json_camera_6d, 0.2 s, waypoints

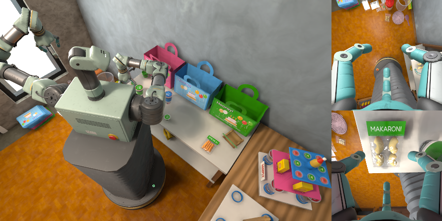R -287 -181 1316, 0 57 82, 30 78 -54, 99, tips 0 -58 147, 50 29 147, -50 29 147. L -666 -355 1051, -13 31 94, 45 -83 34, 71, tips 0 44 146, 38 -22 147, -38 -22 146. Base. Camera 1033, 0 -57 -82
{"right": {"position": [-0.287, -0.181, 1.316], "rotation": [0.952, -0.252, 0.172, 0.305, 0.782, -0.544], "gripper": 0.099, "thumb": [0.000, -0.058, 0.147], "index": [0.050, 0.029, 0.147], "middle": [-0.050, 0.029, 0.147]}, "left": {"position": [-0.666, -0.355, 1.051], "rotation": [-0.885, -0.465, 0.033, 0.448, -0.829, 0.336], "gripper": 0.071, "thumb": [0.000, 0.044, 0.146], "index": [0.038, -0.022, 0.147], "middle": [-0.038, -0.022, 0.146]}, "base": [0.000, 0.000, 0.000]}

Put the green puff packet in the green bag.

{"right": {"position": [-0.287, -0.163, 1.342], "rotation": [0.951, -0.256, 0.172, 0.308, 0.785, -0.537], "gripper": 0.098, "thumb": [0.000, -0.056, 0.147], "index": [0.048, 0.028, 0.147], "middle": [-0.048, 0.028, 0.147]}, "left": {"position": [-0.667, -0.355, 1.051], "rotation": [-0.888, -0.459, 0.029, 0.441, -0.832, 0.336], "gripper": 0.071, "thumb": [0.000, 0.044, 0.147], "index": [0.038, -0.022, 0.147], "middle": [-0.038, -0.021, 0.146]}, "base": [0.000, 0.000, 0.001]}
